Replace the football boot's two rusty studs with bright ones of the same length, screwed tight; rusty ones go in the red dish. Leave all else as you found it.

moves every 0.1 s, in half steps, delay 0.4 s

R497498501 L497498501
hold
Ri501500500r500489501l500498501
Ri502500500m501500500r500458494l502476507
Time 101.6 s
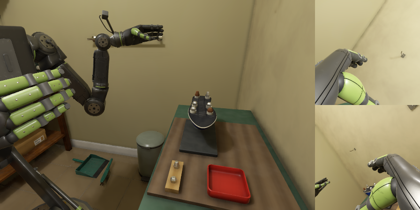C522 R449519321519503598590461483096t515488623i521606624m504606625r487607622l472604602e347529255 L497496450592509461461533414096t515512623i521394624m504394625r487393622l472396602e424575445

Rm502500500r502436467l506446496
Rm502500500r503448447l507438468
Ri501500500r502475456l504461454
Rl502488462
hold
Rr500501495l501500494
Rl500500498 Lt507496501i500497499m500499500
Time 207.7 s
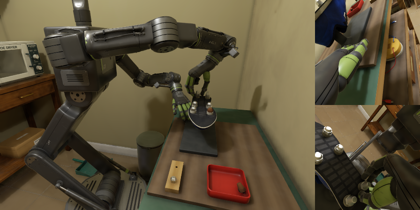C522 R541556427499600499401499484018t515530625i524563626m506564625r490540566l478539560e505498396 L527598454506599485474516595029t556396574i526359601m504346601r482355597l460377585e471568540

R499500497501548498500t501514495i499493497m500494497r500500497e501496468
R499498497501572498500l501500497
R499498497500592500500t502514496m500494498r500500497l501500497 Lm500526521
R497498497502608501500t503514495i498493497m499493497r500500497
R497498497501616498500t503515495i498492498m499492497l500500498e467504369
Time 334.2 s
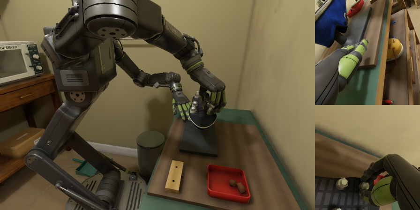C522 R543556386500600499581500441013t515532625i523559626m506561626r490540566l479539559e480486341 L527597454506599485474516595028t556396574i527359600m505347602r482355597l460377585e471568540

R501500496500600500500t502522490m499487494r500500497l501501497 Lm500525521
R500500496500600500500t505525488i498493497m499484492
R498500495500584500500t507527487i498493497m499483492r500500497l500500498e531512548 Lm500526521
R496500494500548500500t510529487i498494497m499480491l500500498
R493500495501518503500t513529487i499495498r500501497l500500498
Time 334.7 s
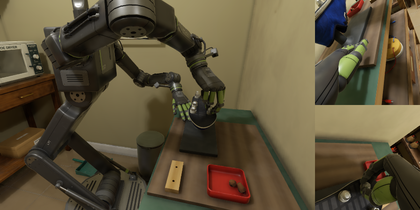C522 R544557387500600499532499405006t512537623i523554624m506562625r490540562l479539556e490487354 L527598454506599485474516595029t556396574i526360601m505346601r482355597l460377585e471568540

Rm500483493l500501498 Lm499526521
R494500498502500501500t514527488i499497499r500501498
Rt511520492i499498499m499487495
R495500496t503507498i499499499m500495498r500500501
Rt499499500i500501500m500501500l500499501
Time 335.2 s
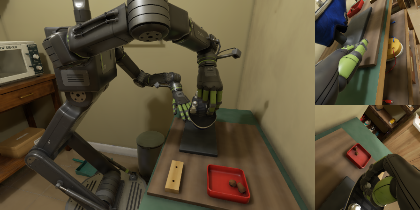C522 R545556386500600499492499400005t508537623i523550623m506563625r490541558l479540553e495488361 L527598454506599484474516595029t556396574i526360601m505346602r482355597l460377585e471568540

Rt500497500i500503500m500503500
Rt500495500i500506501m500504500
Rt504491501i502514502m500507500r500500502l501499502 Lm499526521
Rt506492501i502518503l501498503
Rt506495501i501520503m501500500r500501504l500500505
Ri499510501m500496500r500500504l500500504
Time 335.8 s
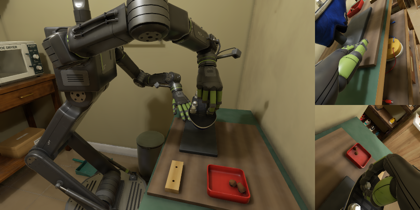C522 R545557386500600499492499400008t507535623i523551622m506565625r490541558l478540553e494489361 L527598454506599485474516595029t556396574i526360601m505346602r482355597l460377585e471568540

R498498499t502500500i499500500
R496498500i499496500r500500502l501500502 Lm501526521
Rr500500502
hold
hold
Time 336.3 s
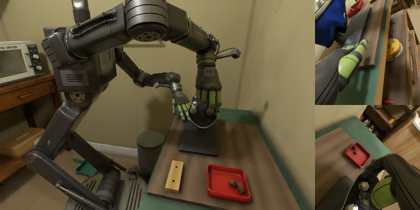C522 R544556386500600499492499400028t514526624i524571625m506568625r490541563l478539558e494489360 L527597454506599485474516595029t556396574i526360601m503346602r482355597l460377585e471568540

R502500501500498500500r500499501
R506500500500492500500
R504496501500474500500 Lm501527521
R500494500500452500500
R498492499500422500500
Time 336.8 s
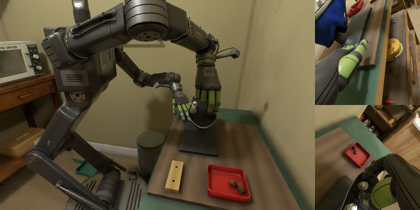C522 R543556386500600499493499400025t514527624i523567625m506567625r490541565l479539559e494488360 L527598454506599485474516595029t556396574i526359601m504346602r482355597l460377585e471568540

R496494500500398500500e451482435
R495500502500388500500
R495506502500396500500
R497504501500436500500 Lm500526520
hold
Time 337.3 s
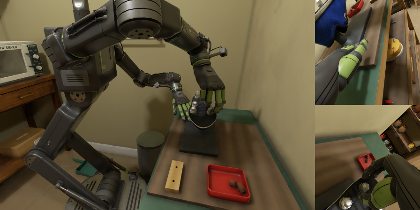C522 R544556386500600499549500413025t514527624i523567625m506567625r490540566l479539559e487486350 L527597454506599484474517595028t556396574i526359601m505347602r482355597l460377585e471568540

Li500501500m501525520
R501500503 Li500497496
hold
Lm500525520
Rt501503500i500496500m500496500
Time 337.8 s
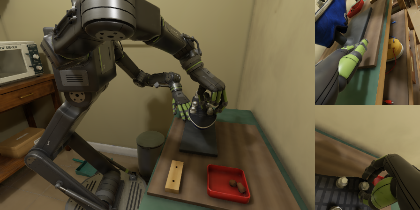C522 R543556386500600499585500447025t514527624i523567625m506567625r490540566l479539559e479487340 L527597454506599484474517595028t556396574i526360601m504347603r482355597l460377585e471568540

hold
R500500500500502500500m500496500 Lm500524520
Rt500503500i500496500m500495500e500492504 Li500501500
R500498500500508500500 Li501497496
R499498502500518500500t500503500i500496500m500498500
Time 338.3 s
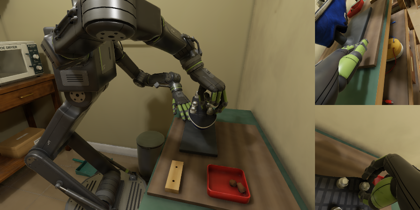C522 R543557386500600499584500447021t515529624i523564625m506564625r490540566l479539559e479488340 L527597454506599485474516595028t556396574i526359600m504347602r482355597l460377585e471568540

R499498502500530500500t500503501i500496501m500501500 Lm501525521
R500500500500544500500i500496500
R501500498500564500500t500504500 Li500501500
R503500499500592500500t501514495i499493497m500492497r500500499l500500499e549502563 Li500497496
R503500499500604500500t503524490i498490495m500487494r500500497l500500497 Li500497496
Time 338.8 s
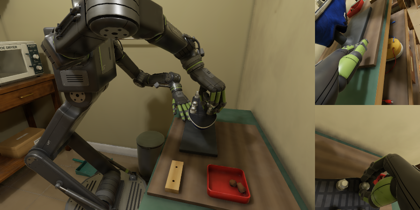C522 R544556386500600499576500435014t515532624i524559625m506562626r490540566l479539559e481486343 L527598454506599485474516595029t556396574i527359601m504346602r482355597l460377585e471568540

R501498498500596500500t503519492i498492496m500489495l501500497
R499498497500568500500t505522491i498492497m499486494r500500497e525508541
R497498497500530500500t508527488i498492497m498483492r500500497l501501497
R496498499500506500500t511531485i498490496m498481491 Lm499525520
Rt512535482i498489495m498479490r500500497
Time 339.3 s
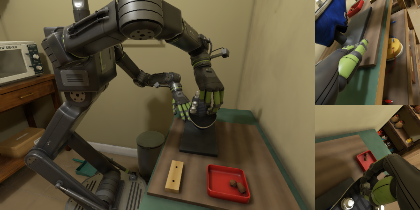C522 R544557386500600500506500400008t511536623i523554623m507562625r491540563l479539557e493489358 L527598454506599485474516595029t556396574i526360601m505346601r482355597l460377585e471568540

Rt513537480i497487494m497478489r499500497l500500498 Lm499526520
Rt506520492i498494497m498488495r500500499l500500499
Rt499500500i499500500m497499500r500500501l500500501
Rt499498500i500502500m498502500
Rt500496500i500505500m499505500 Lm500526521
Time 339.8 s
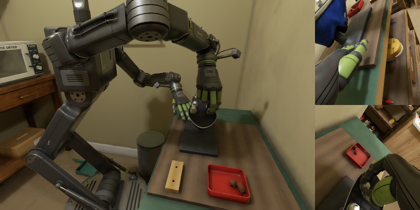C522 R544557386500600499493499400006t511536623i524553624m511562625r491540560l479540554e494488360 L527597454506599485474516595028t556396574i526360601m504347602r482355597l460377585e471568540

Rt502493500i501510501m499507500r500500502l500500502
Rt505492500i501513501m499506500
R498500499500500500500t505495500i500513501m498501500r500500502l500500503
Rt503498501i499506501m498498500r500500502
R498498499t502500501i499501501 Lm501525521
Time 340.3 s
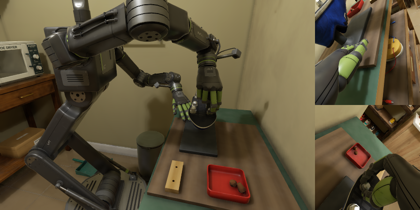C522 R544557386500600499493499400013t509532623i524555624m509565625r491540561l479540555e494488360 L527597454506599485474516595028t556396574i526360601m504347602r482355597l460377585e471568540

R496496500r500500502l500500502
R494496500i500498500
Rr499500502 Lm500526521
hold
hold
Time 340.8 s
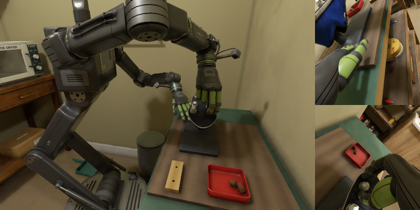C522 R543556386500600499493499400026t515526624i523568626m506567625r491540564l479540558e494488360 L527598454506599485474516595029t556396574i526360601m504346602r482355597l460377585e471568540

R500490500t500488500i500512500m500512500 L493508506
R500478500500498500500e495480502 L493494506
R497464501500486496500e484460496 L492482510
R495454502498470489500i500504500m500504500e475458482 L490474522
R493454502494446481500e461464460 L485470541m501521515
R491462501490424475500e452480440 L481472557
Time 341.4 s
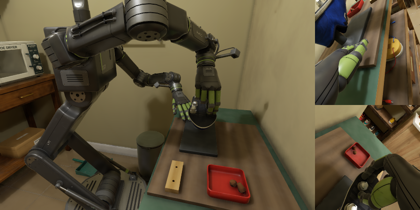C522 R543555386500600499493499400036t515521625i524572626m506572625r490540566l479540559e494486360 L527596454505599486474515595027t556396574i526359601m504349604r482355597l460377585e472567539

R491468501484410473500 L480470561m500498499
R494470500479404471500 L483464558m500482487
R494472498471404468500 L484460554m500479484
R494472500467406469500 L486454550m500485487
R493470502460408470500e415554418 L487450546i500501500m500491491
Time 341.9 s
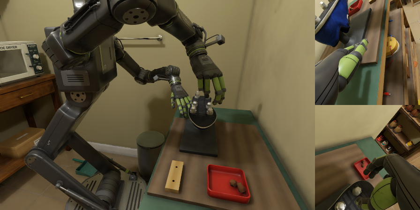C522 R543545386516599497540491409050t515515624i524579626m507579625r490540566l479540559e482479347 L524589464503600491474510596015t556396574i526359601m505373623r482355597l460377585e470562548

R494470500453412470500e411576423 L486452544i500497496m500494494
R494474498451418471500 L487456540
R496476499452426474500e422556456 L489460534
R496480499461446479500 L491468531
R499488497473466486500 L493476525i501497496
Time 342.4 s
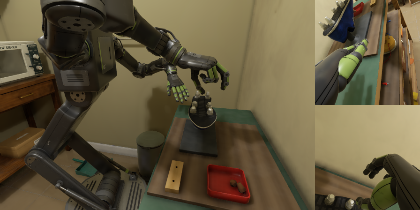C522 R543537386543590496586458471050t515515624i524579626m507579625r490540566l479540559e465485330 L520579477503600491474509596026t556396574i526360601m504350606r482355597l460377585e467556557

R501494498488484493500 L496486516
Li500501500
Li500497496
hold
hold
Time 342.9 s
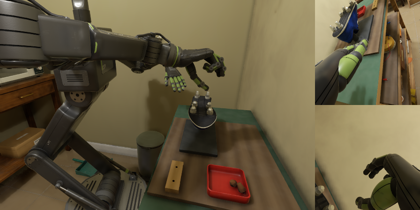C522 R543531386564577494571444542050t515515624i524579626m507579625r490540566l479540559e447497319 L518569486503600491474509596029t556396574i526359601m504346602r482355597l460377585e464549564

hold
hold
Li500501500
Li501497496
hold
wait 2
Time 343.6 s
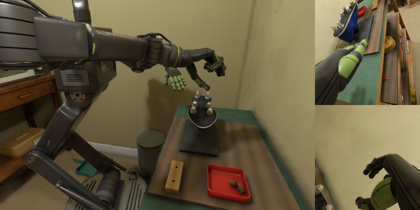C522 R543532386564577494571444542050t515515624i524579626m507579625r490540566l479540559e447497319 L518569486502600491474509596028t556396574i526360601m504346602r482355597l460377585e464549564

hold
Li500501500
hold
Li500497496
hold
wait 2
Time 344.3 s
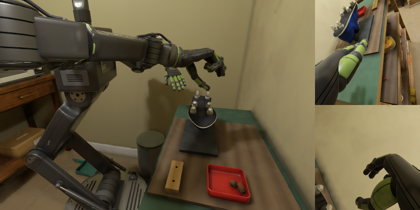C522 R543532386564577494571444542050t515515624i524579626m507579625r490540566l479540559e447497319 L518569486502600491474509596028t556396574i527361602m504346602r482355597l460377585e464549564

hold
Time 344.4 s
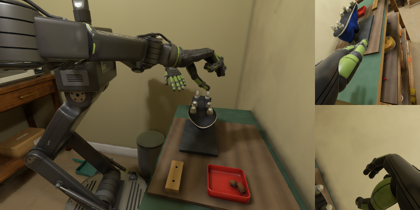C522 R543532386564577494571444542050t515515624i524579626m507579625r490540566l479540559e447497319 L518569486502600491474509596028t556396574i526362603m504346602r482355597l460377585e464549564

hold
hold
hold
hold
hold
hold
hold
hold
hold
hold
hold
hold
hold
hold
Li500501500
Li500497496
hold
hold
hold
hold
Li500501500
Li501497496
hold
hold
hold
Li500501500
Li500497496
Li500497496
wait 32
Li500501500
Li500497496
hold
hold
hold
hold
hold
Li500501500
Li501497496
hold
hold
hold
Li500501500
Li500497496
Li500497496
hold
hold
hold
hold
hold
hold
hold
hold
hold
hold
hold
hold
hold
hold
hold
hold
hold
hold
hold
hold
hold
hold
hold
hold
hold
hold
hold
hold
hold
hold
Li500501500
Li500497496
hold
hold
hold
hold
hold
Li500501500
Li501497496
hold
hold
hold
Li500501500
Li500497496
Li500497496
done
